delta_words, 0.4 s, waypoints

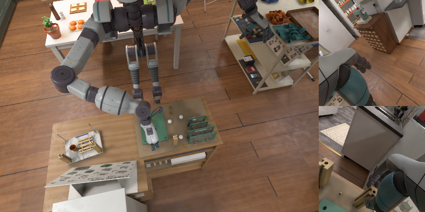R -76 1088 395, 0 100 0, 21 0 -98, 21, tips 22 37 153, 33 79 154, 9 78 154. L 573 801 978, 1 100 0, -96 1 27, 119, tips 22 14 152, 30 -130 154, 6 -130 154. Base. Camera 1210, -3 86 52, 100 4 0

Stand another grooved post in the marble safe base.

R left 2 up 25 close 15t501513496i499494498m500492497 L right 0 B500500500
